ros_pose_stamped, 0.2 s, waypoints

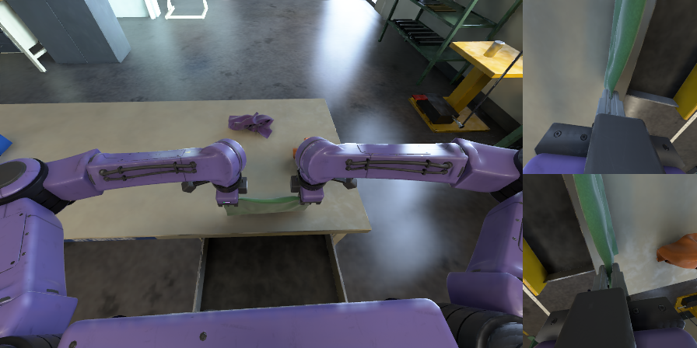R 398 -142 961, 12 -4 -99, 99 -3 12, 11. L 403 67 961, 12 4 -99, -99 3 -12, 5. Base. Head -3 54. Camera 123 -4 1475, 58 -3 -81, -5 -100 0
right_pose: {position: {x: 0.3979, y: -0.1419, z: 0.9607}, orientation: {x: 0.718, y: 0.693, z: 0.027, w: 0.057}}
right_gripper: {position: 0.0111}
left_pose: {position: {x: 0.4033, y: 0.0669, z: 0.9610}, orientation: {x: -0.698, y: 0.714, z: -0.030, w: 0.056}}
left_gripper: {position: 0.0047}
base: {forward: 0.0000, left: 0.0000, turn_left: 0.000}
head: {pan: -0.053, tilt: 0.949}

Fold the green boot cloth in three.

right_pose: {position: {x: 0.3431, y: -0.1405, z: 0.9677}, orientation: {x: 0.718, y: 0.695, z: 0.013, w: 0.032}}
right_gripper: {position: 0.0066}
left_pose: {position: {x: 0.3482, y: 0.0686, z: 0.9678}, orientation: {x: -0.698, y: 0.717, z: -0.001, w: -0.001}}
left_gripper: {position: 0.0068}
base: {forward: 0.0010, left: 0.0000, turn_left: 0.000}
head: {pan: -0.066, tilt: 0.948}
